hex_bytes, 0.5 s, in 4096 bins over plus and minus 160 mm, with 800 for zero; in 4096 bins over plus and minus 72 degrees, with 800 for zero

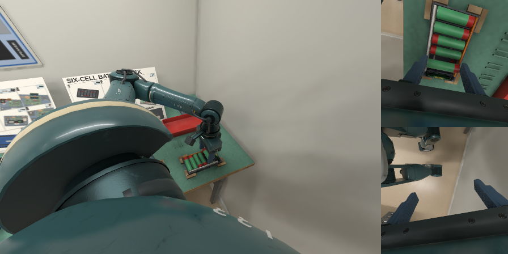R 252 257 -65, -13 98 13, 68 -1 73, 110. L 64 438 320, -1 100 1, -39 -1 92, 64. Base. Head 53 42. Camera 490, 0 67 74, 100 0 0

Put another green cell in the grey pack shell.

8008008008008008000008027FA8A7800800800847800800800800800
